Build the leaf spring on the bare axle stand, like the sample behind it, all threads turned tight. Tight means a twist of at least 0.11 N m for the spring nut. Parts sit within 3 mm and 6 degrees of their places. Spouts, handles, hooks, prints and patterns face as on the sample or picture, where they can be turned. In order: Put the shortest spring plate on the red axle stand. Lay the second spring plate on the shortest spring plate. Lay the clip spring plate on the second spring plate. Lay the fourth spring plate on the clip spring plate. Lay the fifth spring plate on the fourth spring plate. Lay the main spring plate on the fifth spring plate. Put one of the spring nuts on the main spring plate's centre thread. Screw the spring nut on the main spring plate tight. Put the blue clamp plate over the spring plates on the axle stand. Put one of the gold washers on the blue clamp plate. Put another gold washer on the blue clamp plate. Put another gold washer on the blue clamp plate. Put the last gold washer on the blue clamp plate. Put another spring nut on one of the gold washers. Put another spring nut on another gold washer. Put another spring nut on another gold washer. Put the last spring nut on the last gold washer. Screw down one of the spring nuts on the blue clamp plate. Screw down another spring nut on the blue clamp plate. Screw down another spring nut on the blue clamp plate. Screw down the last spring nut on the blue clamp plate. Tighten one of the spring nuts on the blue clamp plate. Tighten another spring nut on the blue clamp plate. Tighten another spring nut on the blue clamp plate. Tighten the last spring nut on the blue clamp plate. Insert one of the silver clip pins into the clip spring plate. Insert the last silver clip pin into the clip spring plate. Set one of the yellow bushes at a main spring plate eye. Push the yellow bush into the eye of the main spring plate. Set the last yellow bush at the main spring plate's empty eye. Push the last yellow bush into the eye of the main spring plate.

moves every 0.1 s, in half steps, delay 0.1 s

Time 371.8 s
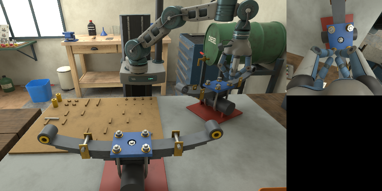C528 R597572435500600500528500596017t500482656i518500655m500518655r482500655e535514471

R498500501500394500500
R500502500500396500500
R501502502502424499500
R498500501502466499500
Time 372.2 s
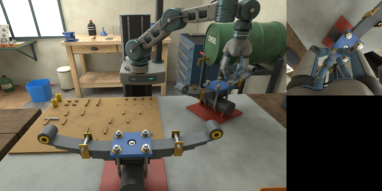C528 R597572435500600500454500589025t500478658i522500658m500522657r478500658e536516468

R498500501500492500500
hold
hold
hold
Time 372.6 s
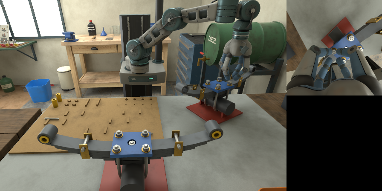C528 R597572436500600500447500584025t500478658i522500658m500522657r478500658e536516467

R500506500
R500512500
hold
R500502500
hold
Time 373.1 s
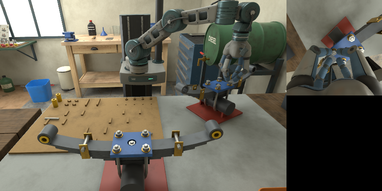C528 R597574436500600500447500585025t500478658i522500658m500522657r478500658e536517466

hold
Re494500506
hold
Re493498514
